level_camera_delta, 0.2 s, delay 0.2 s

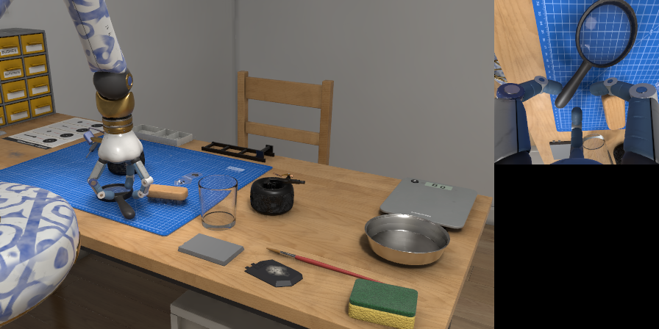R -260 446 1012, 1 100 5, 87 -3 48, 45, tips 0 -32 133, 26 15 132, -26 16 132. Camera 483, 0 35 94, 100 0 0

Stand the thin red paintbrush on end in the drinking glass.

R507487496500498500501t500500500i501501500m500500501
